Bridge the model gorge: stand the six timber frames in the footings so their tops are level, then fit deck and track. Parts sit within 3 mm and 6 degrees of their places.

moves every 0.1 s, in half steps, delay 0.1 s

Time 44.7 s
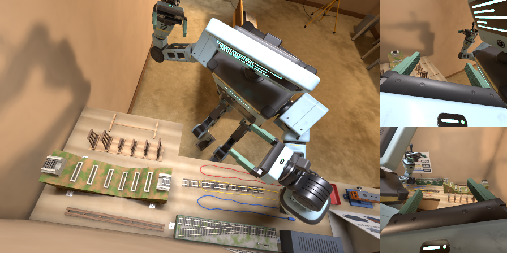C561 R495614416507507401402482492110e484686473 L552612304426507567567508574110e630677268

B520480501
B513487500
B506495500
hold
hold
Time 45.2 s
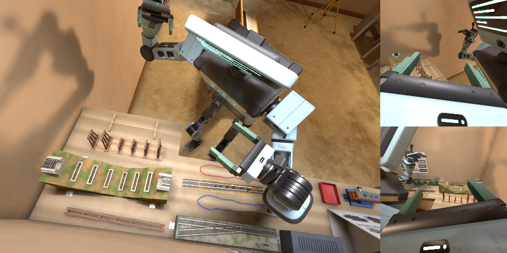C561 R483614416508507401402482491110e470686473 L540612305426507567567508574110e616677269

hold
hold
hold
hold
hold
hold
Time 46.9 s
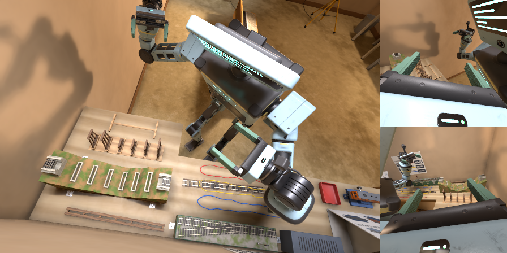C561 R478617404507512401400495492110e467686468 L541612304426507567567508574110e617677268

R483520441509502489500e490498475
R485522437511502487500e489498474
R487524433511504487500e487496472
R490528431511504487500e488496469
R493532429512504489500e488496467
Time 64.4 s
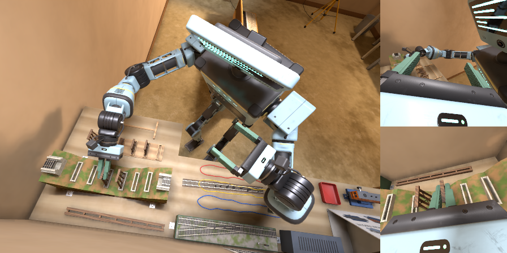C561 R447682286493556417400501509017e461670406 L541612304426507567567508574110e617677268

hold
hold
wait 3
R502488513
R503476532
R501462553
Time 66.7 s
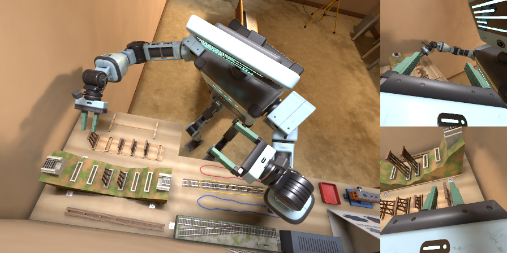C561 R422683334493556417400501509030e456671448 L541612304426507567567508574110e617677268

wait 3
R500514493
R498530487e500506490
R499540481
R498538480
R498534484
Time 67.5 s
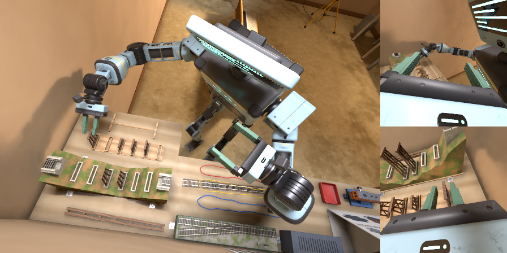C561 R422688331493556417400501509030e456672447 L541612304426507567567508574110e617677268

R499524488
R498512494
hold
hold
R501498502500500500470
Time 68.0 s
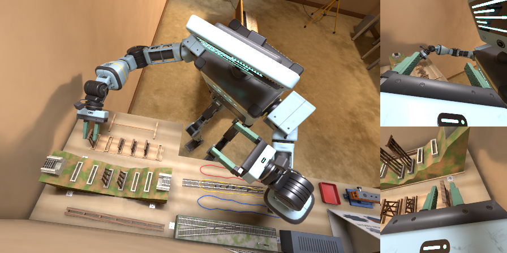C561 R421693328493556417400501509030e457675444 L541612304426507567567508574110e617677268

hold
hold
hold
hold
hold
R502486499
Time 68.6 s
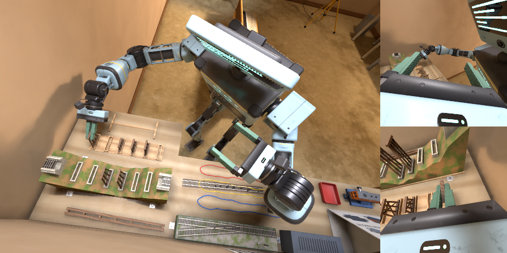C561 R421693329492556417400501510007e457675444 L541612304426507567567508574110e617677268

R503470498
R515456497
R533456494
R558458488
R582464481
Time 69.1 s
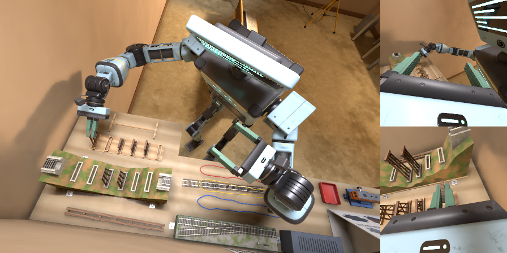C561 R426684328492556417400501510007e456672444 L541612304426507567567508574110e617677268

R593466473
R594466467
R594470460
R592476454
R590482443e501500436
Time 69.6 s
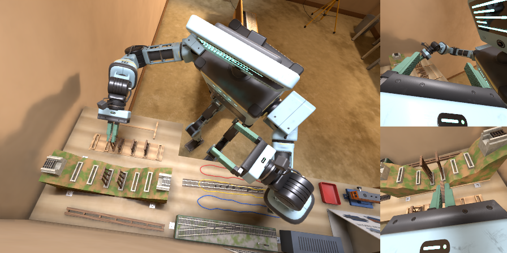C561 R451675320493556417400501509007e455671440 L541612305426507567567508574110e617677268

R587488436e505500425
R577496425e513504415
R566498416e520504407
R547502407e523500405
R531504406
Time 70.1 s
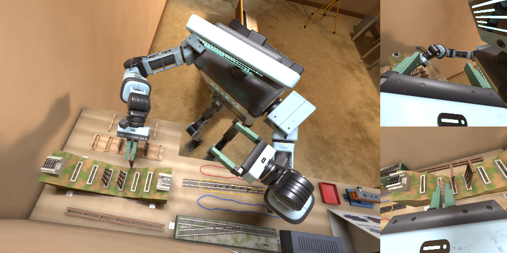C561 R472673300493556417400501509007e458672418 L541612304426507567567508574110e617677269

R518506418
R507508438
R499516461
R497518482
R498512494
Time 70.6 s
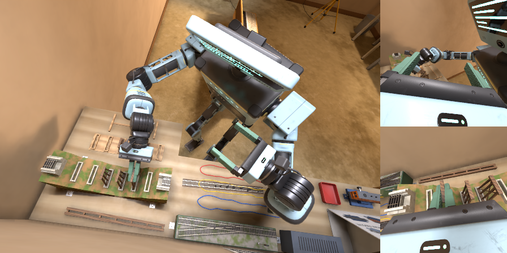C561 R476676283493556417400501509007e464671401 L541612304426507567567508574110e617677268

hold
hold
hold
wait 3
R498508501
R498516501
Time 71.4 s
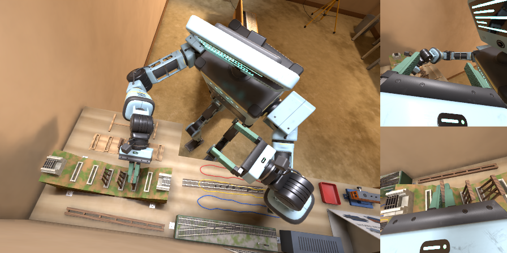C561 R475677283493556417400501509007e464672400 L541612304426507567567508574110e617677268

R498520501
R500518500
R500514500
R502512499
R502508499
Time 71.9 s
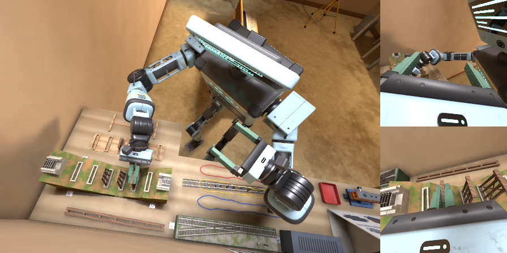C561 R475681283493556417400501509007e465674401 L541612304426507567567508574110e617677268

hold
hold
R500502500500500497523
hold
hold
hold
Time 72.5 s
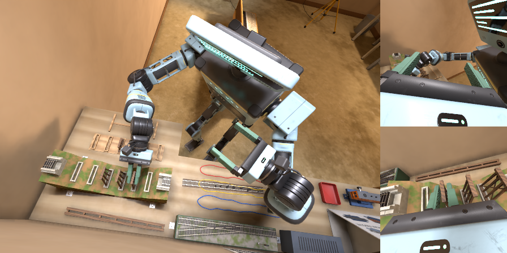C561 R475682283493556417400502509024e465675401 L541612304426507567567508574110e617677268

hold
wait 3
R503488515
R504474534
R505462555
R508462573
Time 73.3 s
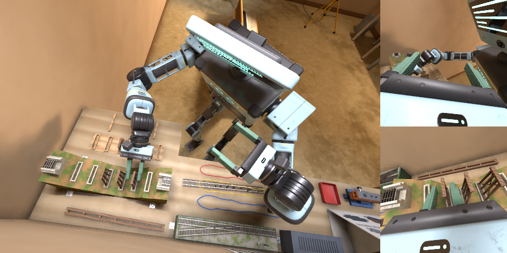C561 R476678288493556417400502510030e464674404 L541612304426506567567508574110e617677268

R512478590
R515500600
R518518605501498502500e481510594
R518528605e488508600
R516536594503500500500
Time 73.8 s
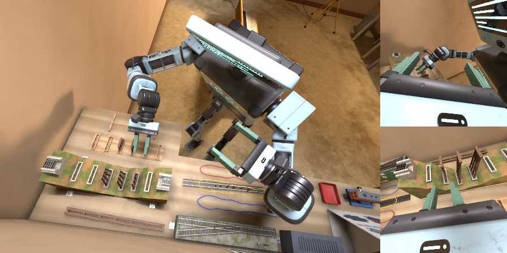C561 R479676313493556417400501509030e458675424 L541612304426506567567508574110e617677268

R514540578
R509540547
R505534521
R502520506
hold
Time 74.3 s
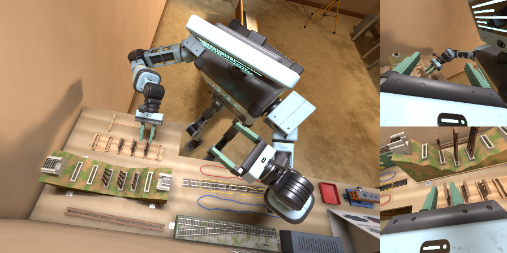C561 R482686328493556418400501509030e458679441 L541612304426507567567508574110e617677268

hold
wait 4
R499514491
R497530485
R497540482
R499538481
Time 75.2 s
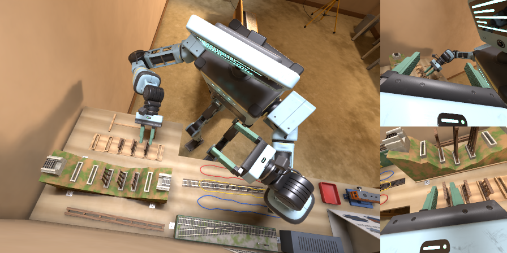C561 R481689326493557418400501510030e459681441 L541612304426507567567508574110e617677268

R498532484
R497522490
R499512496
R502504499
hold
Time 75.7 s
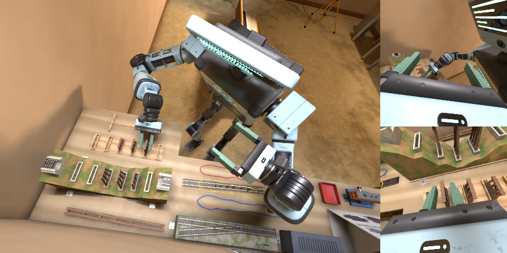C561 R481696323493556418400501509030e461685439 L541612304426507567567508574110e617677268

R500500500500500500470
hold
hold
hold
hold
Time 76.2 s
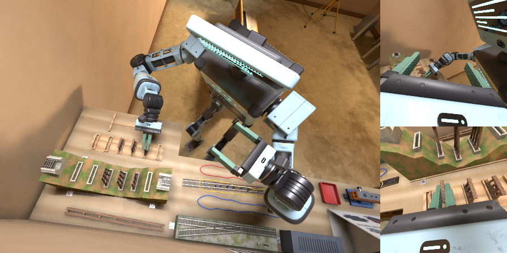C561 R481696323493556418400501510008e461685439 L541612304426507567567508574110e617677268

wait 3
R500484500
R498466497e489478491
R492450489
R480438480
R459430473
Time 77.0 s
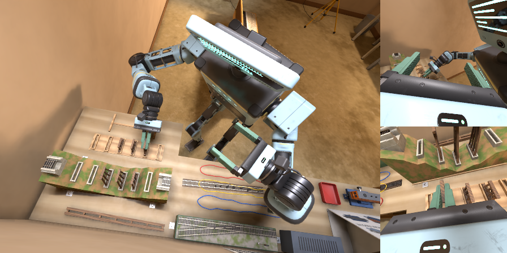C561 R480690322493557418400501509007e459681437 L541612305426507567567508574110e617677268

R437432471
R421448473
R411466472
R405478470e493474483
R402484467e495476476
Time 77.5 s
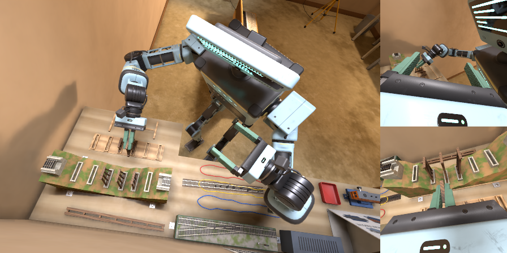C561 R463675314493557418400501509007e456672431 L541612304426507567567508574110e617677268

R405484457498500501500e499478461
R413486447
R427496432
R441506424
R463514431
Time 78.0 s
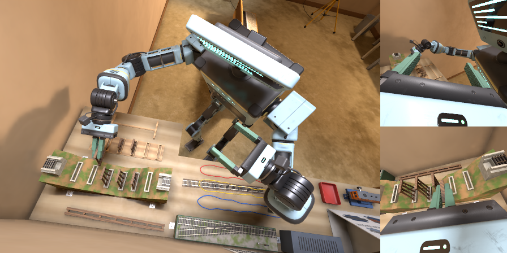C561 R439672300494556418400501508007e456666418 L541612305426507567567508574110e617677268

R478518445
R489520464
R497520482
R501514494
hold
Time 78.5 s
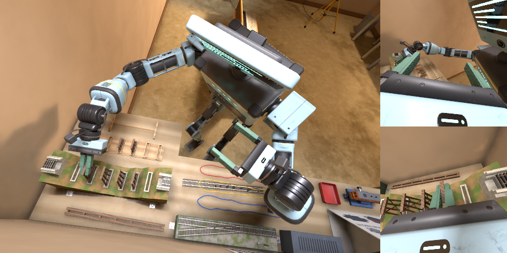C561 R433677287493556418400501509007e461664404 L541612304426507567567508574110e617677268

hold
hold
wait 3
R500508500
R499516498
R497520500
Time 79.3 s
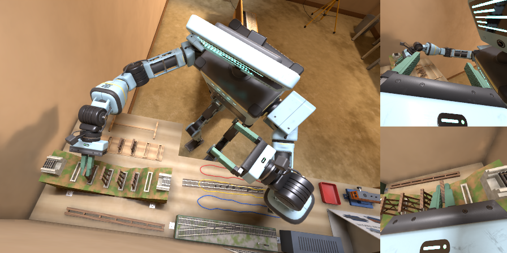C561 R434678287493556418400500509007e461665404 L541612304426507567567508574110e617677268

R500518500
R500516500
R500518500
hold
R502502499
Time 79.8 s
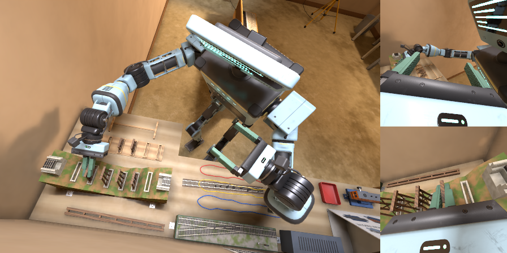C561 R433682287493556418400501509007e461667404 L541612304426507567567508574110e617677268

hold
hold
R500502500500500500523
hold
hold
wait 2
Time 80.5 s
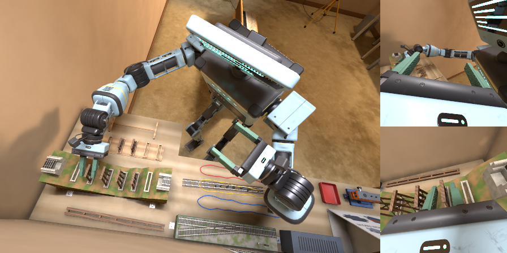C561 R433683287493556418400500509030e461667404 L541612304426507567567508574110e617677268

hold
R502488513
R505476531
R510464552
R519462568
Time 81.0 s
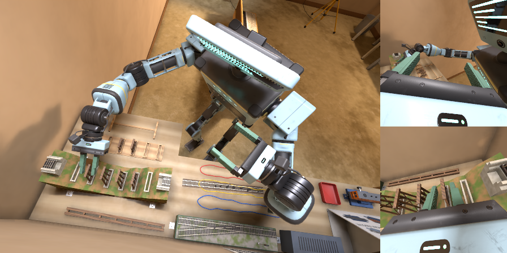C561 R434680290492556418400500509030e460667408 L541612304426506567567508574110e617677268

R539476575
R561500575
R574518573
R578526572
R580530571
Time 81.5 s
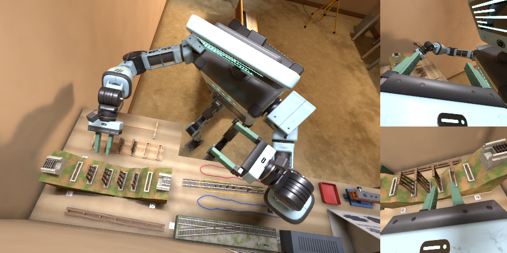C561 R445676310492556418400500509030e455670429 L541612304426506567567508574110e617677268

R580530568499500498500
R573534561
R559540551e508512553
R537540530
R517534513
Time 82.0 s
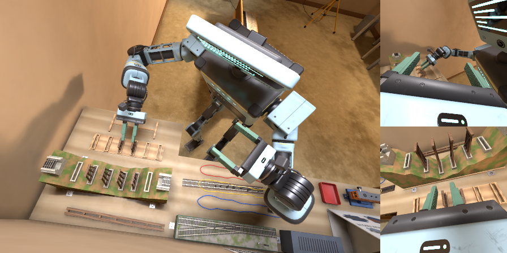C561 R465685327492555417400500510030e457675447 L541612305426506567567508574110e617677268

R504520502
hold
R500500500
hold
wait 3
R498514494
